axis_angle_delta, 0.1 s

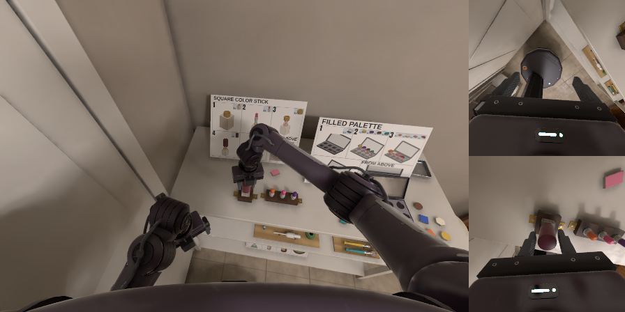R 521 -53 920, 0 0 -100, 15 -99 0, 44. L 284 132 1014, 0 0 -100, 53 -85 0, 110. Base. Camera 130 0 1632, 61 -1 -80, -1 -100 0

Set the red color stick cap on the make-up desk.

right position: 0.0 -0.1 -0.1; rotation: -0.10 0.98 0.19 0.2; gripper: 0.4
left position: 0.0 0.0 0.0
base: 0.0 0.0 0.0
